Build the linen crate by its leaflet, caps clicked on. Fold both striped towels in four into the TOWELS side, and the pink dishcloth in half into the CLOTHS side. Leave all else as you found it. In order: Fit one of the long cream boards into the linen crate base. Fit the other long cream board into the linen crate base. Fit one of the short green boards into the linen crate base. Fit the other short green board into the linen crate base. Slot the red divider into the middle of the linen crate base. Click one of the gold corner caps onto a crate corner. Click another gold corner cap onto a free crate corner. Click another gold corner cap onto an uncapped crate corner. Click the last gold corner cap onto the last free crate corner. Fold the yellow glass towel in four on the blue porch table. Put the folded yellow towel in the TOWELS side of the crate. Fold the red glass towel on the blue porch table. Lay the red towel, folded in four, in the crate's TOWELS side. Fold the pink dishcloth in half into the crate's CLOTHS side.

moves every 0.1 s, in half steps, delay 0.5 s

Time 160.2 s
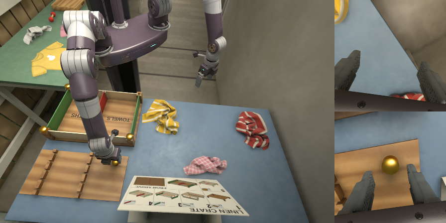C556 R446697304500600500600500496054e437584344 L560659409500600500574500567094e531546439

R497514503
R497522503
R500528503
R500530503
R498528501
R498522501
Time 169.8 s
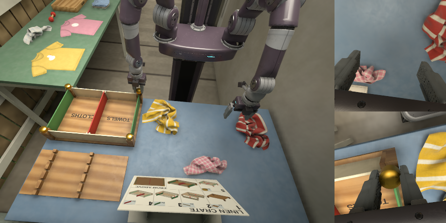C556 R466683405500600500600500492032e471557414 L593659350500600500600500496094e594546392

R501504502
R501504502
R501504502
R500504503
R500506503
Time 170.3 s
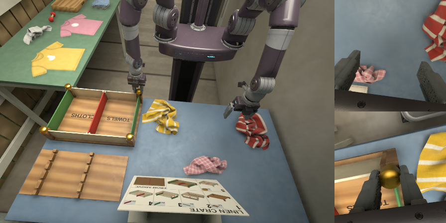C556 R466684405500600500600500492032e471559413 L593659350500600500600500496094e594546392

R500506503
R501506504
R500504503
R500498503
hold
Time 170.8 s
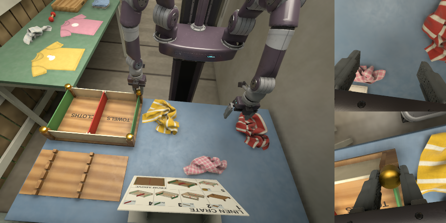C556 R466686405500600500600500492032e471560414 L593659350500600500600500496094e594546392

hold
hold
hold
hold
R500500503500500500511
hold
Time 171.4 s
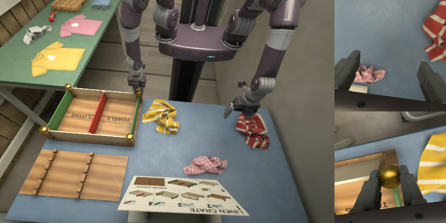C556 R466687405500600500600500492032e471561414 L593659350500600500600500496094e594546392

hold
hold
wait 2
R501492502
R501484502
R503478503
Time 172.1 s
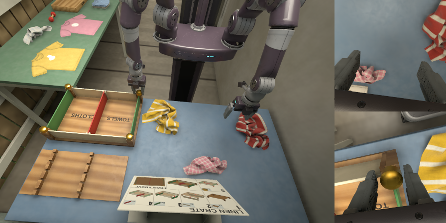C556 R465687405500600500600500492043e471561414 L593659350500600500600500496094e594546392

R501474502
R500478503e494480490 Le500502500
R500486503
R501494502
hold
hold
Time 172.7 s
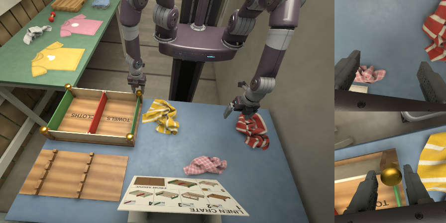C556 R466683405500600500600500492043e472557414 L593659350500600500600500496094e594546392

hold
R501498502500500500468
R501500502
hold
hold
hold
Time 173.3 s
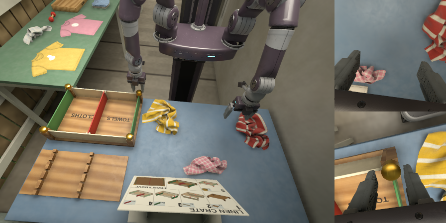C556 R466681405500600500600500492043e471555414 L593659350500600500600500496094e594546392

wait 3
R500500503
R500502503
R501504502
R501504502
R501504502
R501504502
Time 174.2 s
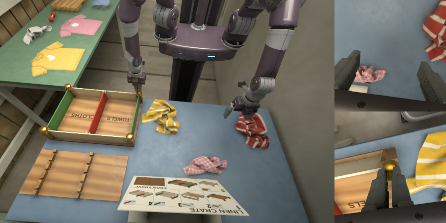C556 R465681405500600500600500492011e471555413 L593659350500600500600500496094e594546392

R501504502
R501498502
hold
hold
hold
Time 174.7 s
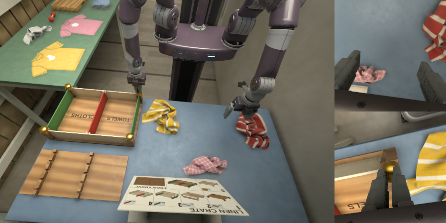C556 R465682405500600500600500492012e471556413 L593659350500600500600500496094e594546392

hold
hold
R500502503
R500508503
R503512503
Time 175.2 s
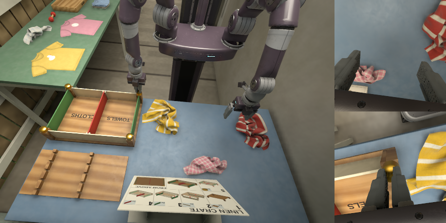C556 R466682405500600500600500492011e471556413 L593659350500600500600500496094e594546392

R501516502
R501516502
R501518502
R501520502
hold
hold
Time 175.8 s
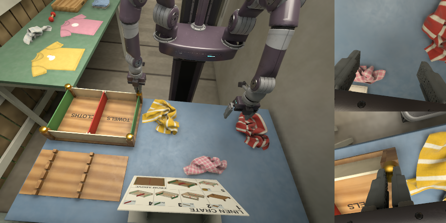C556 R465682405500600499600500492012e471557413 L593659351500600500600500496094e594546392

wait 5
R500502500
R501500502
R501494502
R501488504
R500488503
R501494502
hold
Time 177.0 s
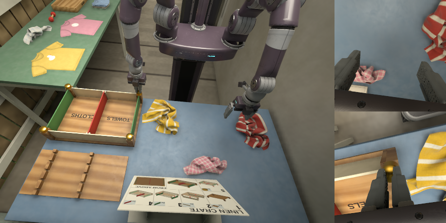C556 R466682405500600500600500492011e471557413 L593659350500600500600500496094e594546392

hold
hold
hold
R500500503
hold
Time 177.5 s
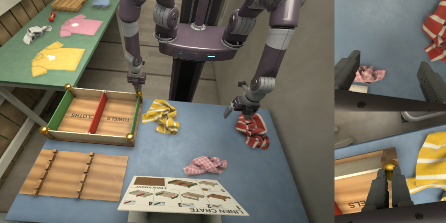C556 R466681405500600500600500492011e471555414 L593659351500600500600500496094e594546392

hold
hold
R501500502500498500532
hold
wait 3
R501504502
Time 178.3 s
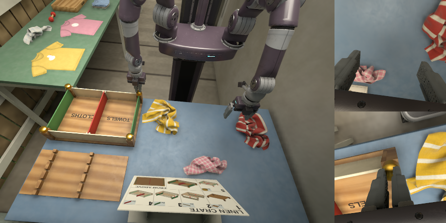C556 R465681405500600500600500492011e471555414 L593659350500600500600500496094e594546392

R501512502
R501518502
R501522502
R501518502
R501512502
R501506502
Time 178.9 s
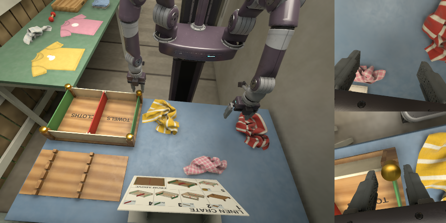C556 R466682405500600500600500493043e471557413 L593659350500600500600500496094e594546392

hold
hold
R501498502498502501460
R500498503498502501460
R500498503500500500467
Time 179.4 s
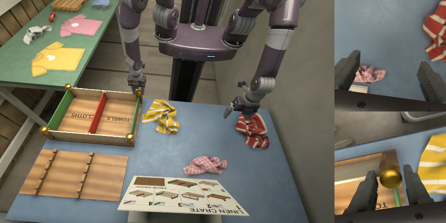C556 R466687405500600500600500493043e471561413 L593659350500600500600500496094e594546392

hold
hold
hold
hold
hold
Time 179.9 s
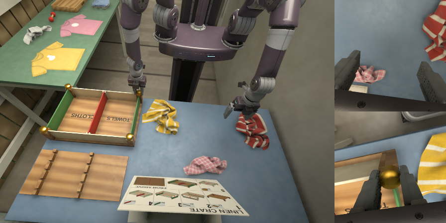C556 R466687405500600500600500492032e471561413 L593659350500600500600500496094e594546392

hold
R498496501
hold
hold
R500498503
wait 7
R500498503500500500511
hold
hold
hold
hold
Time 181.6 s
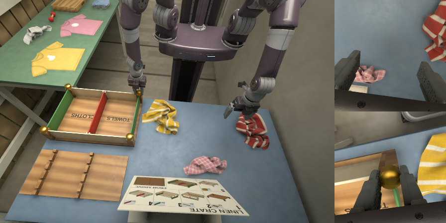C556 R466687405500600500600500492032e471561413 L593659350500600500600500496094e594546392

hold
hold
hold
hold
hold
hold
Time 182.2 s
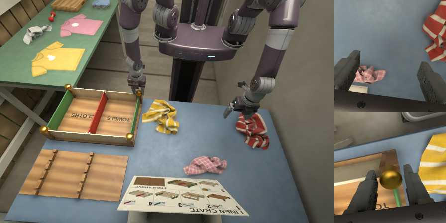C556 R466687405500600500600500492043e471561413 L593659350500600500600500496094e594546392

R501476502500500500494 L493504504501500504460
R500454500500502500500e511460512 L483510505499500508460
R506454500500514500500e512458511 L474516507499500514460e502504499
R511462501500526500500e513466502 L465520509500500516478e503506497
R520474498500530500500 L463524509502500517500
R527484498500532500500 L464524508500500518500
R530490495501532502500 L464522508500500518500
R529494496500532500500e509494471 L463522509500500518500
R524498497500532500500 L463522509500500518500
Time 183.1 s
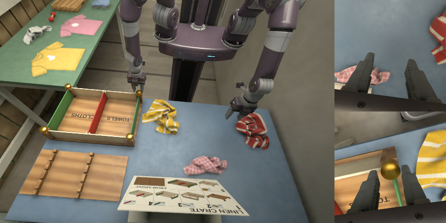C556 R466679405500600500599500485037e473552415 L588662351493600500600507496031e593548391

R521498497500532500500 L463522509500500518500
R523498499500532500500 L464520510499500520500
R524498497499532498500 L463520509500500521500
R523498496499530498500 L464520508502500520500
R523498496500530500500 L465522509500500518500
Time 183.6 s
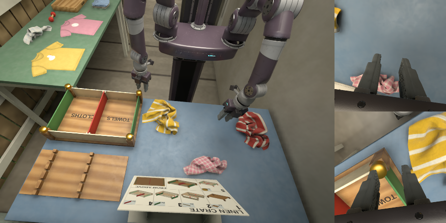C556 R473676404499600500590500455037e477549409 L578669353476597502597524496031e593554389

R523498496500532500500 L463522509500500518500
R523500499500532500500 L463522506500500518500
R521502500500532500500 L464522508500500518500
R521502503499532498500 L464520508500500518500
R521504503499530498500 L466522506500500518500
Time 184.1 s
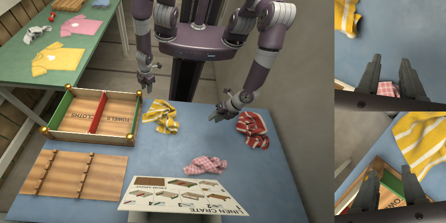C556 R480676403499600500572500430037e483550410 L567675355460591502591541496031e592563387

R522506504500530500500 L466522506500500518500
R521508506500532500500e513508491 L464522508500500518500
R519510507500532500500 L464522505500500518500
R522516510499532498500 L466522506500500518500
R525524513499534498500 L465520509500500518500
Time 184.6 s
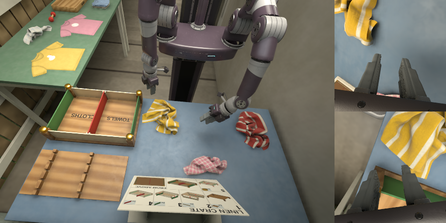C556 R486677402499600500547500411037e489551411 L557681356445583503583555496031e591573385

R523530514500532500500 L465520509500500518500
R519538510500530500500 L466522506500500518500
R510552505500524500500 L466522503500498518500
R504562502499516498500 L467520505500498518500
R501554502 L473516505500500516500
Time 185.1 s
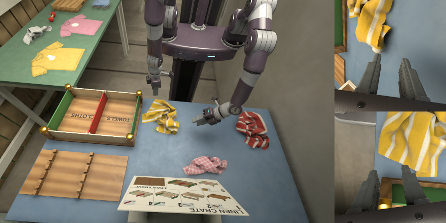C556 R492681404500600499518500402037e494556413 L547688357431573504573569496031e589584384

R500538503 L483510505498500510500
R500520503499500498500e499518493 L493504504e494504478
hold
L500498503501500502500
hold
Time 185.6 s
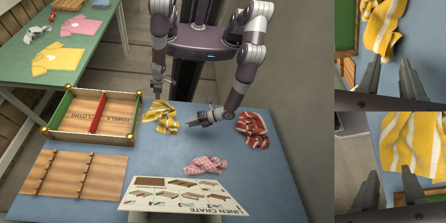C556 R495695405500600500495500400037e496570413 L538694358420560504560580497031e587597383

hold
hold
hold
hold
hold
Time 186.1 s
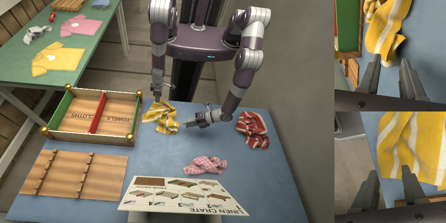C556 R495699405500600500495500400037e496573412 L536695359418557504557582497031e587598381

L501496504
hold
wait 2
R498492494500492500504e496494495
R495484488500484500500
R492482485500478500500
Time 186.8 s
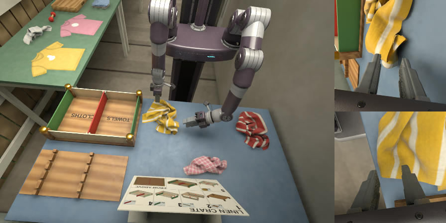C556 R495699405500600500495500400037e496573412 L536695359418557504557582497031e587597381

R490480480500472500500
R491480478500470500500
R491484478500470500500
R490490480500470500500
R489494478500468500500
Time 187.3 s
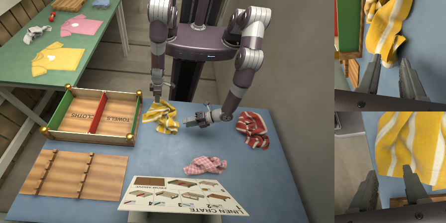C556 R494697403500600500506500400041e495570412 L536695359418557504557582497031e587597381

R489496478500468500500
R491498478499470498500
R491498478499470498500
R490498480500470500500
R490500482500470500500
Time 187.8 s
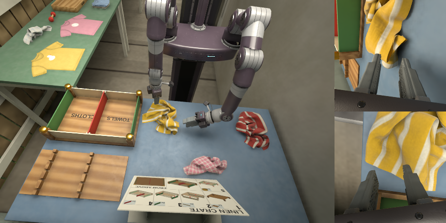C556 R491693396500600500536500407041e493567407 L536695359418557504557582497031e587597381

R491500481500470500500
R491498481500470500500
R491498481500470500500
R490500480497468500500
R490500480497470500500
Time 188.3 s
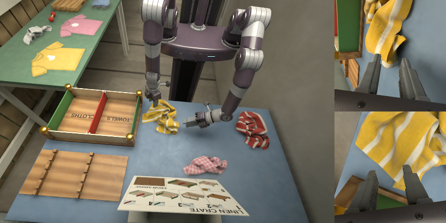C556 R488693390500600500561500421041e490567401 L536695359418557504557582497031e587597381

R491500481500470500500
R491498481500470500500
R491498481500468500500
R491500481500468500500
R491500481500470500500
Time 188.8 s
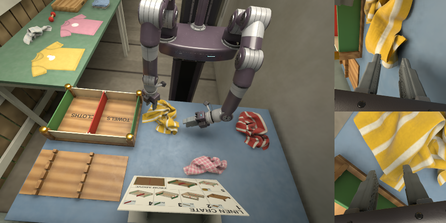C556 R486693384500600499582500443041e488568397 L536695359418557504557582497031e587597381

R490498480498470501500
R489498478498470501500
R489502475500470500500
R489508475500470500500
R490516477500470500500
